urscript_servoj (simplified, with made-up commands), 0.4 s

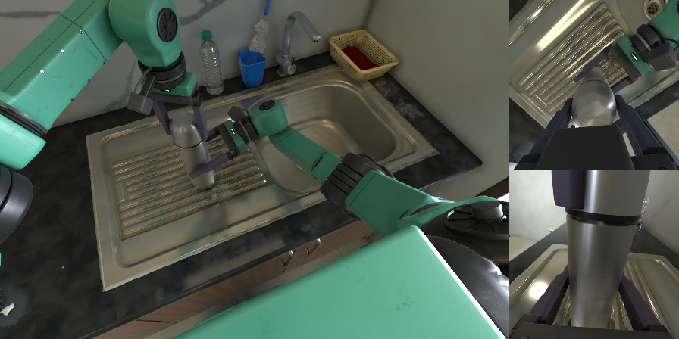R joints 36 18 -36 36 -65 82 -114, 494 -17 97, -6 97 -24, 100 6 0, 65. L joints 82 5 -73 55 -106 98 -167, 494 -33 204, 0 0 -100, -55 -84 0, 65. Torso joints 818. Camera 117 -28 622, 48 -20 -85, -39 -92 0
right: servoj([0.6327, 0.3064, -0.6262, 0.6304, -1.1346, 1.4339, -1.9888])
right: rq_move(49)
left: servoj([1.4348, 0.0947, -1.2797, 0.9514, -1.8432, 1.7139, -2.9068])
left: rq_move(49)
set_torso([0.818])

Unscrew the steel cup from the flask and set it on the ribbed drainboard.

right: servoj([0.5197, 0.3544, -0.5800, 0.8122, -1.1308, 1.3030, -1.9129])
right: rq_move(82)
left: servoj([1.4263, 0.0908, -1.2569, 0.9475, -1.8678, 1.7263, -2.0574])
left: rq_move(82)
